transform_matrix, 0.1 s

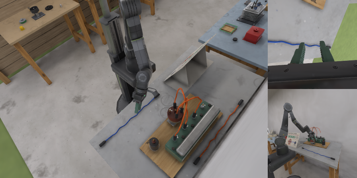R 420 -304 1042, 16 -51 -84, 38 -75 54, 35. Base. Camera 873 -585 1976, -50 32 -80, 68 72 -14
matrix: 0.910 0.382 0.163 0.420 0.409 -0.754 -0.515 -0.304 -0.074 0.535 -0.842 1.042; gripper: 0.035
base: 0.000 0.000 0.000

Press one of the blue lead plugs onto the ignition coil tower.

matrix: 0.844 0.519 0.134 0.403 0.504 -0.683 -0.529 -0.339 -0.183 0.514 -0.838 1.031
